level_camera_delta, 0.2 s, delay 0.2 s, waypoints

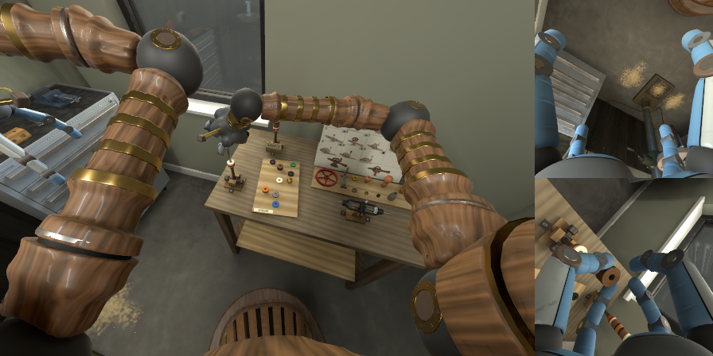R -169 480 578, -41 76 50, 21 -45 87, 35, tips 0 -32 178, 25 0 175, 0 23 175, -30 2 178. L -576 337 318, -2 100 5, 88 4 -47, 195, tips 0 110 179, 110 0 179, 0 -110 179, -110 0 179. Camera 764, 0 79 62, 100 0 0

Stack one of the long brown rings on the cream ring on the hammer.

R500560501502500499486t500504498i500500500m500499500r506495498 L501500500
